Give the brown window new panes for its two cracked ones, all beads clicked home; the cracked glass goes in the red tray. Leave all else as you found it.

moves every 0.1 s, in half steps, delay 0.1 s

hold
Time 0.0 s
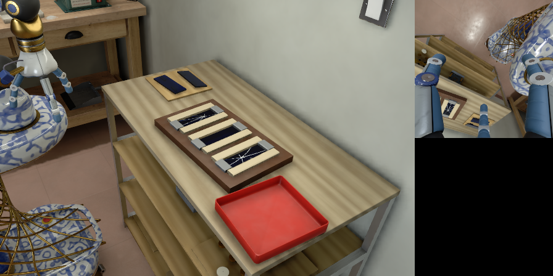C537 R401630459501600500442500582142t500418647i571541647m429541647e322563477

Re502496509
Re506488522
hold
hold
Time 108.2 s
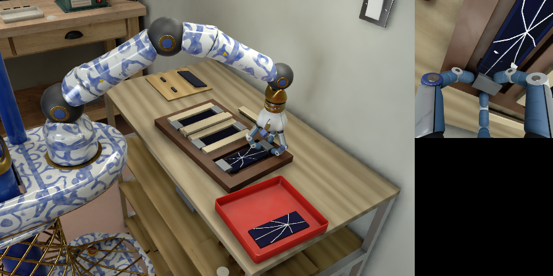C537 R554681483500600500441500581035t500475633i522513632m478513632e478590478

Rt500501499i499500500m500500501
Rt500504497i494497497m504498497
Rt500508495i489494494m509495494
Rt500511494i486492491m513493492
Ri487492492
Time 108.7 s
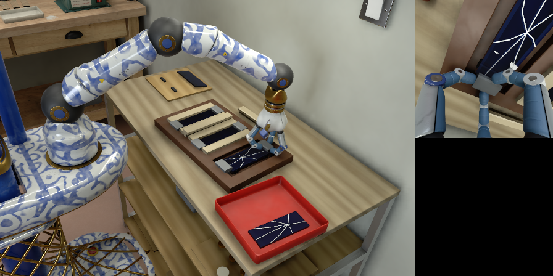C537 R554681483500600500441500581030t500477632i520512632m480511632e478590478

hold
R500500500t500509495
R500496500
R500492500
R500488500
R501486501
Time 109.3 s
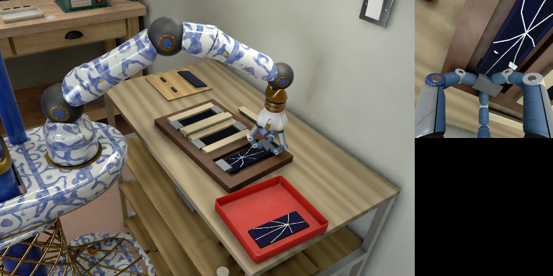C537 R554680483500600500441500581028t500478632i520511631m481511631e478590478

R501480501
R499470501
R499460501
R495458512
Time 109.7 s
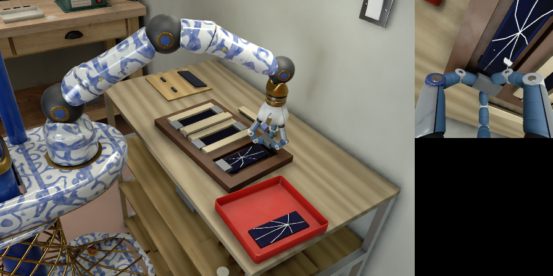C537 R554675483500600500441500581028t500478632i520511631m481511631e477588478

R489460536
R480470565
R470484593
R465492608
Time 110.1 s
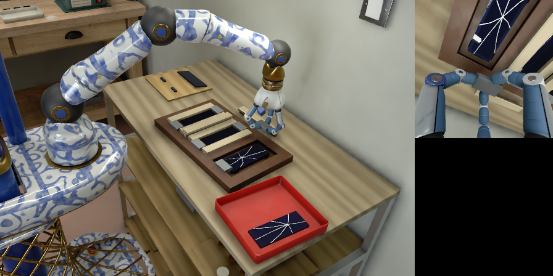C537 R551667494500600500441500581028t500478632i520511631m481511631e474585481

R465498614
R463500615
R463500615
R463498615
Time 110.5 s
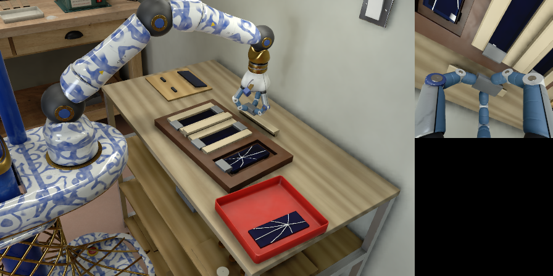C537 R543667520500600500441500581028t500478632i520511631m481511631e470583492

R463500615
R465502614e486522560
R466504610
R471514595
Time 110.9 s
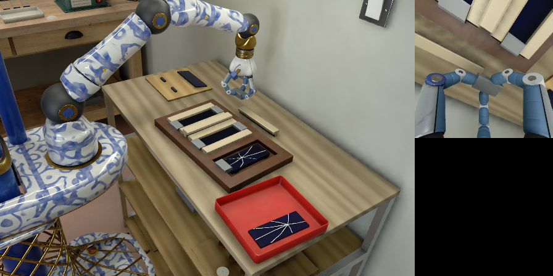C537 R535667545500600500441500581028t500478632i520511631m481511631e467586504

R479530567
R488544537
R495552515
R499550501
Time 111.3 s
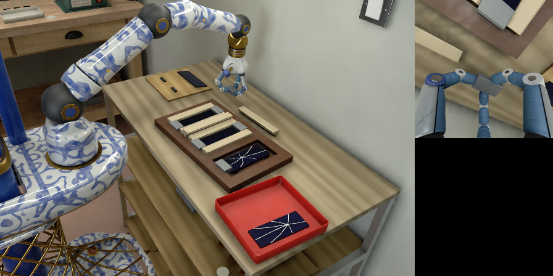C537 R532673558500600500441500581028t500478632i520511631m481511631e466593513

R501542499
R501532499
R499524499
R499514499i487494493
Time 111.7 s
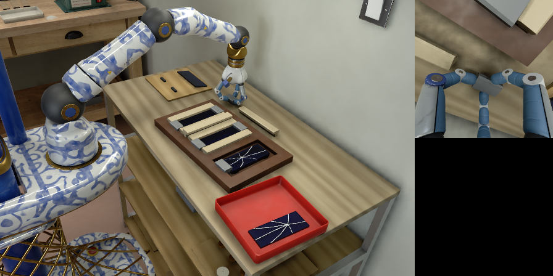C537 R531684558500600500441500581028t500478632i520511631m481511631e468596514

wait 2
R500504500t500504498i493496497m506497497
Rt500499500i500499500m501500500
Ri501500500m499500500
R501504499t500499500i501501500m499501500
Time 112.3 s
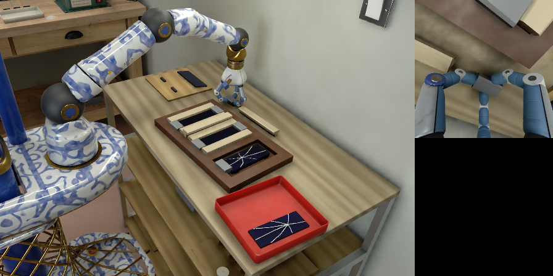C537 R531684558500600501441500581029t500477632i520511632m481511631e468596514

Rt500498500i501501500m499501500
Rt500497500i502502500m498502500
Rt500492501i508505502m492505502
R500498500t500489506i513508509m487507509
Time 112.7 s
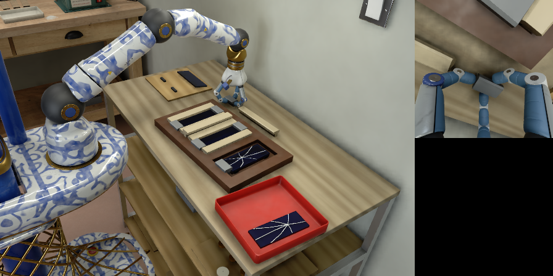C537 R531685558500600501441500581033t500476632i522512632m479512631e468597514

R500486500t500483514i512507513m485509515
R500470500t500482513i513508511m485508512
R500454500i509505506m491505506
R500442497
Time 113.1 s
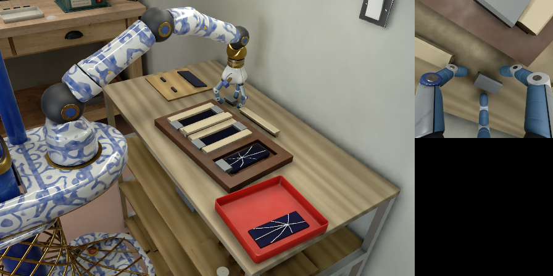C537 R531683558500600501441500581065t500460642i535520643m464521644e468595514

R501434489
R502436472
R503454434
R504476398
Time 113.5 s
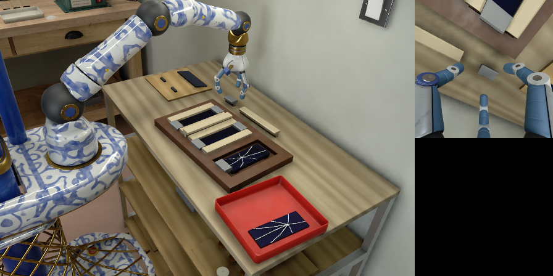C537 R532668555501600501441500581081t500451647i542524646m458524647e466589510

R505490378
R506498374
R505498373
R505498373
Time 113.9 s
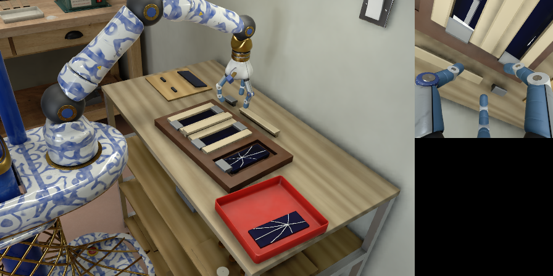C537 R532665534501600501441500581081t500451647i542524646m458524647e463578497

R505500373
R505500373
R505500373e494486457
R505504376
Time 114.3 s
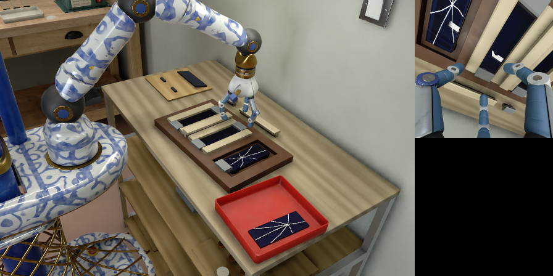C537 R533665502500600501441500581081t500451647i542524646m458524647e460572484

R504516390
R506528407
R502540445
R500544482
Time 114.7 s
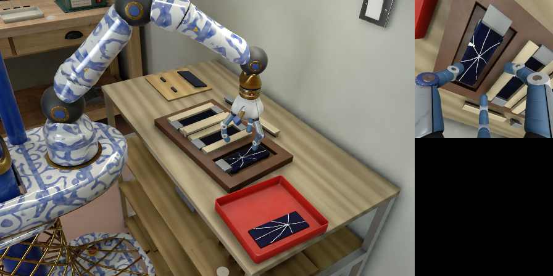C537 R534669477500600501441499581081t500451647i542524646m458524647e461571475

R499528499
R499510501
hold
hold
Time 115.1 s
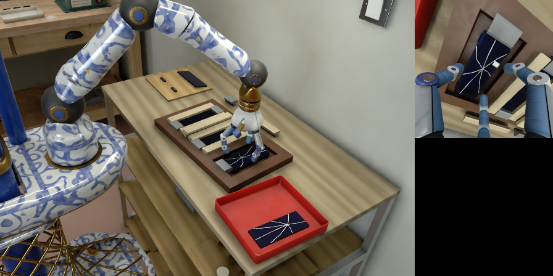C537 R534675475500600500441500581081t500451647i542524646m458524647e463573474

hold
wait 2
R500512500
R500522500
R500524500
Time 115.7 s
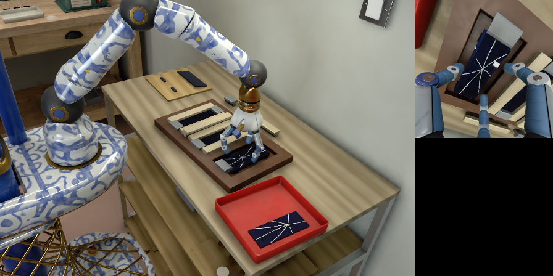C537 R534676475500600500441500581081t500451647i542524646m458524647e464573475

R500518500
R500510500
hold
R499500501
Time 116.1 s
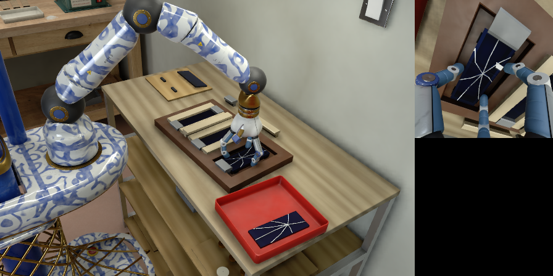C537 R534680475500600500441500581081t500451647i542524646m458524647e465575475

hold
Rt500503500i497499500m503499500
Rt500509496i495498500m505498499
Rt500506498i495498499
Rt500499500i496498497m504497497
Rt500501501i498499500m504497497
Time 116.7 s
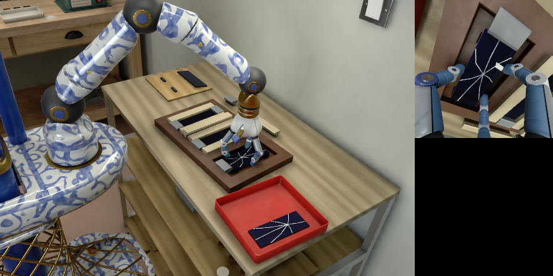C537 R534680475500600500441500581075t500454645i539523646m461523646e465575475

Rt500510499i495496500m505496500
Rt500515497i489493499m510494499
Rt500517496i486491497m514491498
hold
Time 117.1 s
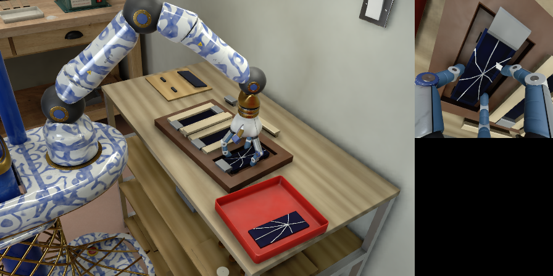C537 R534680475500600500441500581069t500454646i535522646m465522645e465575475

Ri492491498m508491498
Ri495491498m506490498
R500496500503500497500m505490498
R499494499505500493500
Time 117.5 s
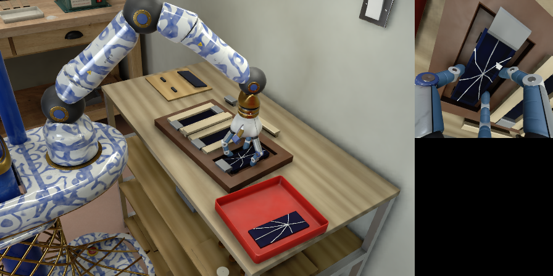C537 R534680475500600500441500581063t500454645i530521645m470521645e465575475

R500492500506500492500i495491498m505489498
R501492501505500493500
R507496505i496490498m504488498
R509496508501500499500
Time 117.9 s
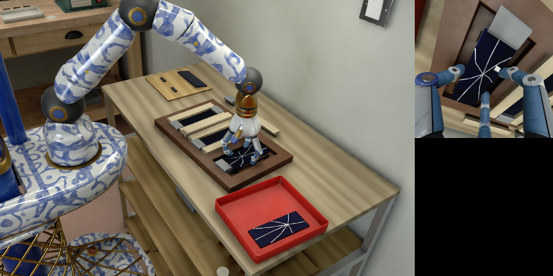C537 R534679475505600504441500581063t500454645i530521645m470521645e463573473

R509484508
R505468503
R504454502t500516497i497490499
R503448495
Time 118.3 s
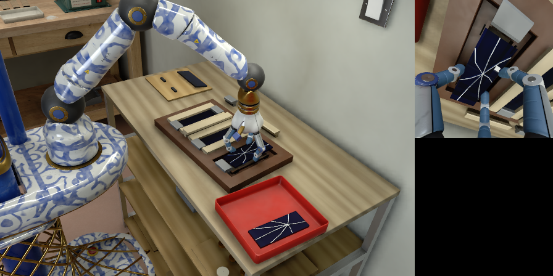C537 R536677476505600504441500581064t500454645i530520645m469520645e463572473

R502454463499502501500
R505464427499506501500i492493497m508493498
R506478401498508504500
R508490389497510505500
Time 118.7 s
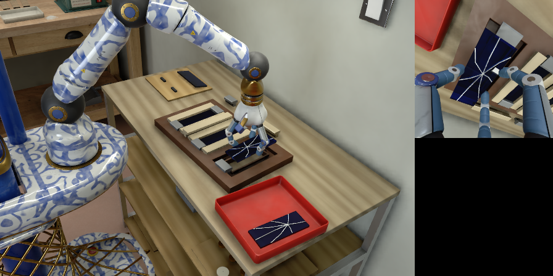C537 R537666468505600503443500582064t500454645i530521645m470521645e460570470

R509498383497510505500
R507504384497510503500i494491498m507491498
R505512391497510503500
R506520407497508503500
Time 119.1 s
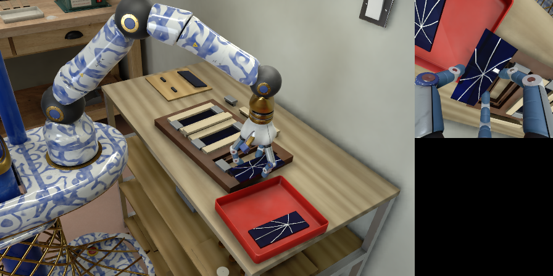C537 R538665443502600502449499586062t500455645i529521645m471521645e464574461

R504532444
R500538479497502500500m506490498
R500524497
R500508500
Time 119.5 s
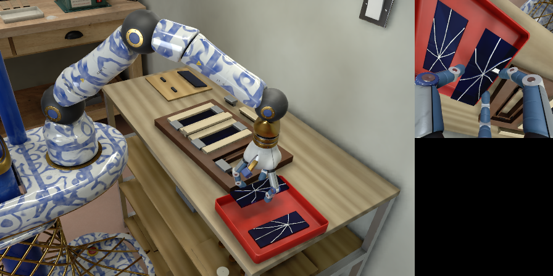C537 R538672429500600500452500588062t500454645i529521645m471521645e468579455

hold
hold
hold
R519510497i495490498m506489497
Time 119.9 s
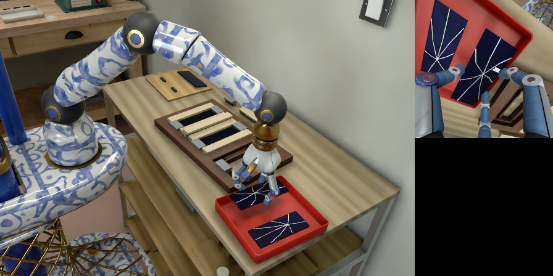C537 R538673429500600500452500588063t500454645i529521645m471521645e468579455

R533522495e531534499
R527536497e528534499
R510540499e517522498
R500534500
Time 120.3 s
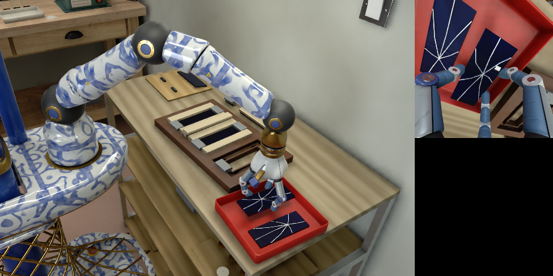C537 R544679428500600500452500588062t500454645i529521645m471521645e473585454

R500522500
R500510500
hold
hold
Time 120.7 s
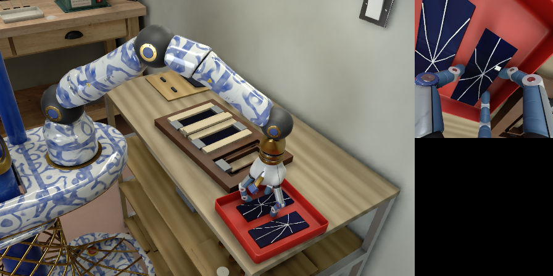C537 R544683428500600500452501588062t500454645i529521645m471521645e474587454

Rt500508499i498495499m503495499
Rt500501500i499500500m501500500
Rt500499501i501500501m499500501
Rt500499501i502501501m498501501
Rt500498501
R500504500t500498500i503501501m497501501
Rt500494500i511504501m489504501
Rt500494500i516505501m484505501
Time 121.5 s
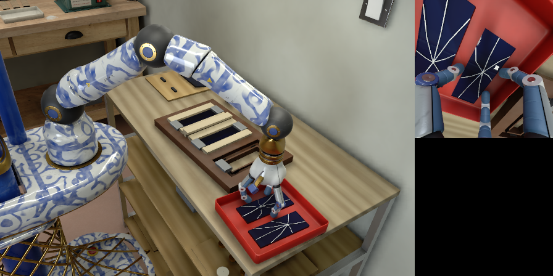C537 R544683428500600499452501588066t500452647i530522646m470522646e474587454

Rt500497500i518506501m482506501
Rt500501500i516505500m484505500
Ri512504500m487504500
Ri508502499
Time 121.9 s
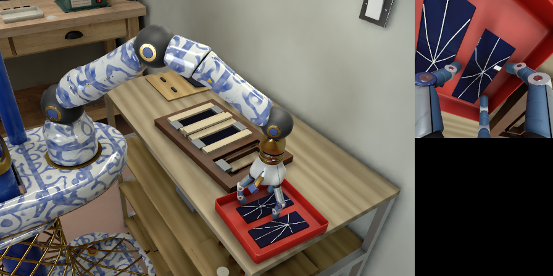C537 R544683428500600500452500588090t500447646i546527647m454527646e474587454

R499498501t500503500i501500500m499500500
R499484501t500514499i480489499m520489499
R500464500t500528494i461479492m539479491
R501448499t500533490i454475483m547475482
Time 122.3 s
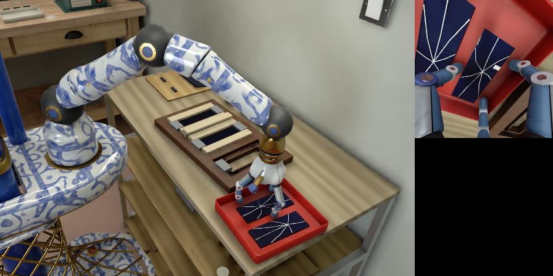C537 R543681428500600500452500588088t500452646i548526646m453526647e474586454

R498440510501504501500t500486502i511508502m488508502
R493440528501508501500
R484452557500514500500t500474505
R473472588500522500500i513507500
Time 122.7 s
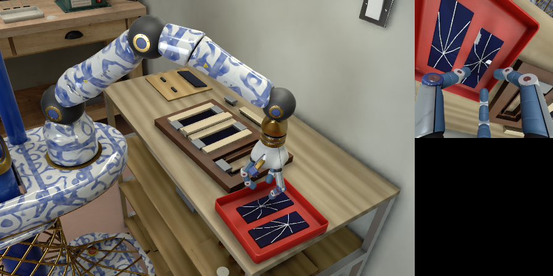C537 R543669431500600500455500589063t500457646i532519646m468519646e470581456

R468488609499526501500
R464496617500528503500
R463498618501530501500
R464498617501530501500
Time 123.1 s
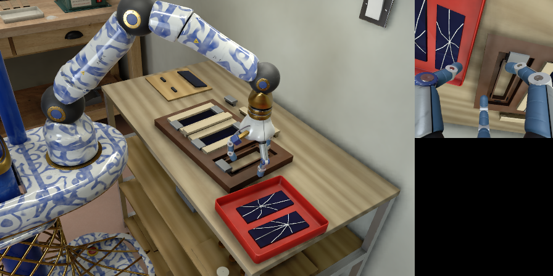C537 R536666454500600500473501596088t500448647i545526646m455526647e462572468

R466500618500528503500
R463500618500528503500
R463498618500530500500
R464500617500530500500e474492552
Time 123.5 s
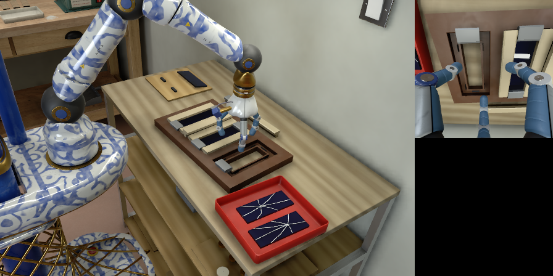C537 R529665480500600500495500600088t500448647i545526646m455526647e456567479

R464500617501528501500
R464500617501528501500
R464500617500530500500
R466500618500530500500
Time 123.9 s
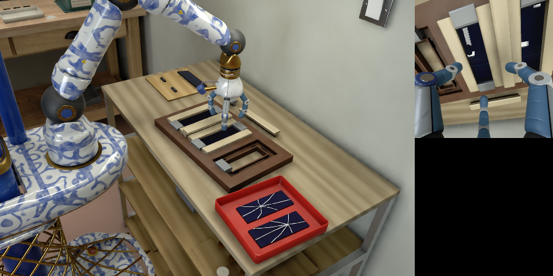C537 R521665506500600500518500598088t500448647i545526646m455526647e450566490

R464500617501528501500
R464500617501528501500
R464498617500530500500
R463500618500530500500
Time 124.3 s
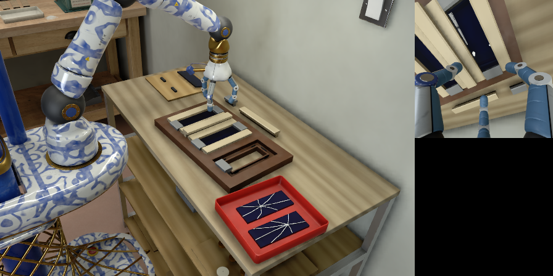C537 R513665532500600500539500592088t500448647i545526646m455526647e447568501

R464500617500528500500
R464500617501528499500
R464500617501530499500
R464500617501530501500
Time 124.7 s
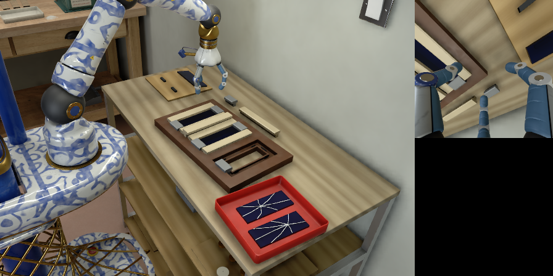C537 R507665555500600499557501582088t500448647i545526646m455526647e445574513

R464502617501528501500
R466502615501528499500
R468508611501528499500
R471518603501526499500
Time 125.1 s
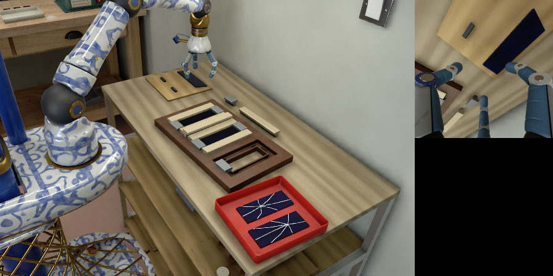C537 R498665585500600499576501565088t500448647i545526646m455526647e444586527

R478530575501518499500
R489542536503508500500
R498536510
hold
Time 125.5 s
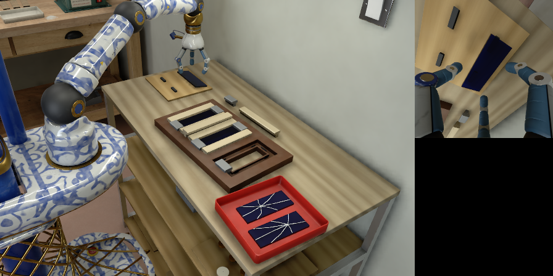C537 R493672602500600499584501554088t500448647i545526646m455526647e445600537

R501502499501500499500
hold
hold
hold
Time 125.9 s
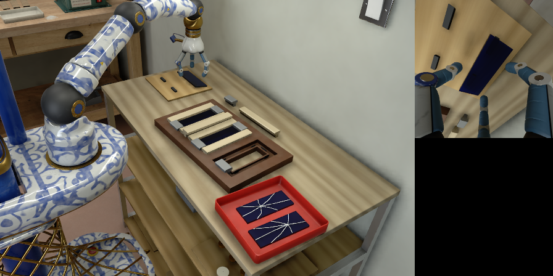C537 R493674602500600500584500554088t500448647i545526646m455526647e444600537

R500500500
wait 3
R508514503
R515530508
R512532508500502500500
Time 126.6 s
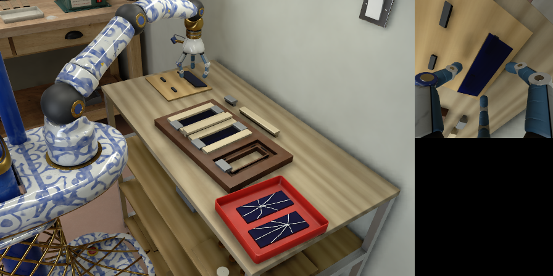C537 R494676602500600500584500554088t500448647i545526646m455526647e445602538

R504526502
R493518495
R488510492
R484502490e480476499
